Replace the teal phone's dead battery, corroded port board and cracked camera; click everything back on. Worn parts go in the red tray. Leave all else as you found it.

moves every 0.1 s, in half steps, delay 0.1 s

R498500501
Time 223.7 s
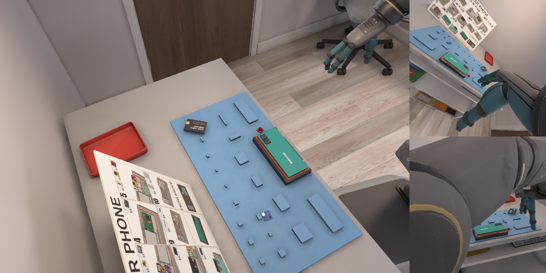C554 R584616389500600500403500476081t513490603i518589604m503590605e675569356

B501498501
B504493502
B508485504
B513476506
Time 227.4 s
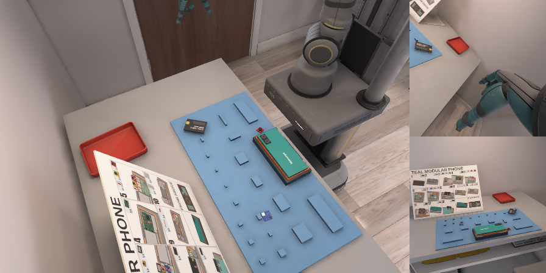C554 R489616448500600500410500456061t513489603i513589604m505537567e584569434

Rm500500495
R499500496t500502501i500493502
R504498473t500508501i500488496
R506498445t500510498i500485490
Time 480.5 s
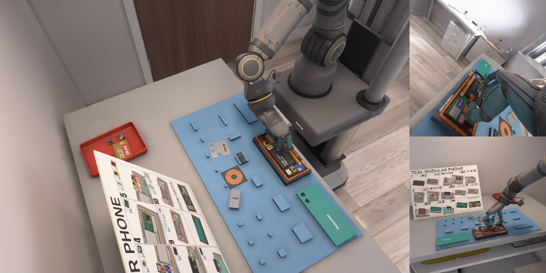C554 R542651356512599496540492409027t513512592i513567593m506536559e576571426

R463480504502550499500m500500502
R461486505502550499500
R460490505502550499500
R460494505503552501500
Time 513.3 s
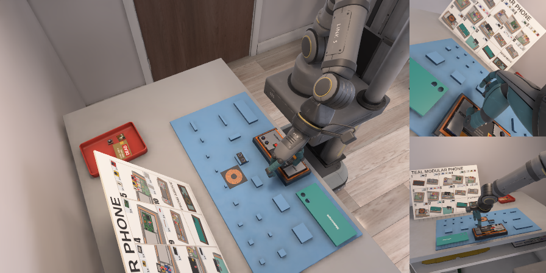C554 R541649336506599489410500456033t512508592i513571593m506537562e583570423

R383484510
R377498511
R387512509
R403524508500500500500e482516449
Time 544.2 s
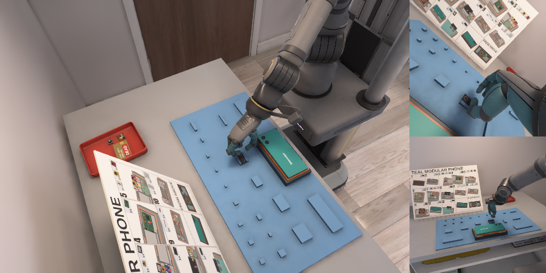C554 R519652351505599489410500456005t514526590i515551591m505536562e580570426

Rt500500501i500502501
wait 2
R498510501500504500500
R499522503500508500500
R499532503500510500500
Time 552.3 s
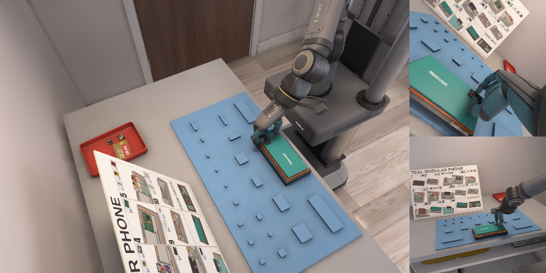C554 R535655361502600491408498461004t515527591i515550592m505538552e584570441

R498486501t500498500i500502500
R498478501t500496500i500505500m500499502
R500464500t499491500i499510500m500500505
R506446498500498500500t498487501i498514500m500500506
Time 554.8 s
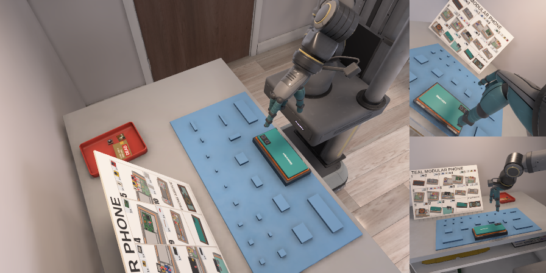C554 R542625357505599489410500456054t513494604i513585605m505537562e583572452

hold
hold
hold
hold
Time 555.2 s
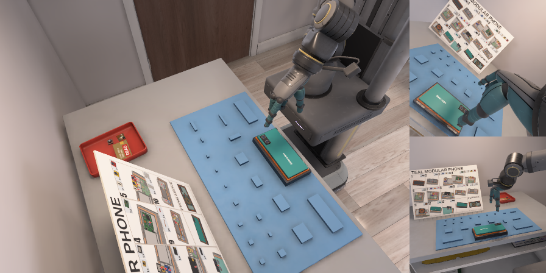C554 R542625357505599489410500456054t513494604i513585605m505537562e583572452

done
